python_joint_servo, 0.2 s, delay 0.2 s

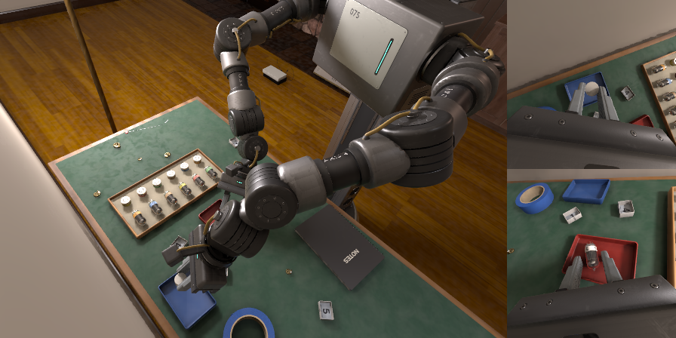R joints 80 -4 -119 76 -16 -33 -63, 618 146 822, 59 50 -64, 65 -76 0, 36. L joints 97 21 -125 50 -38 16 113, 795 278 931, 47 -17 -87, -34 -94 0, 24. Torso joints 725. Camera 828 491 1521, -40 -51 -76, -85 51 10
right.servo_j([1.391, -0.071, -2.083, 1.320, -0.285, -0.575, -1.106])
right.gripper.move(0.036)
left.servo_j([1.694, 0.361, -2.183, 0.876, -0.659, 0.279, 1.978])
left.gripper.move(0.024)
torso.move(0.725)

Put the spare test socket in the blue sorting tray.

right.servo_j([1.477, -0.004, -2.017, 1.510, -0.398, -0.650, -1.029])
right.gripper.move(0.052)
left.servo_j([1.602, 0.345, -2.173, 0.817, -0.609, 0.256, 1.954])
left.gripper.move(0.015)
